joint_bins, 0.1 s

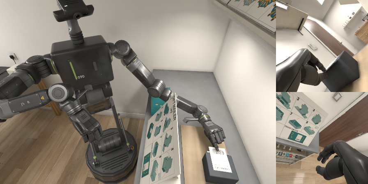R joints 89 36 -82 119 59 -76 49, 439 -45 1092, 9 -8 -99, 82 57 3, 12, tips 15 33 124, 23 60 125, 6 60 125, -10 40 66, -22 39 60. L joints 33 28 25 36 111 -56 -119, 618 494 908, 83 -13 -54, -49 30 -82, 0, tips 15 -38 124, 16 -54 126, 6 -44 73, -10 -40 65, -21 -39 59. Torso joints 369. Base. Camera 826 12 1606, -72 27 -64, 39 92 -4

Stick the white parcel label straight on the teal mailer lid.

128 128 128 128 128 128 128 32 128 128 128 128 128 128 128 128 128 128 128 128 128 128 128 128 128 128 128 128 128 128 0 128 128 128 128 128 128 128 128 127 128 128 127 128 128 128 128 128 128 128
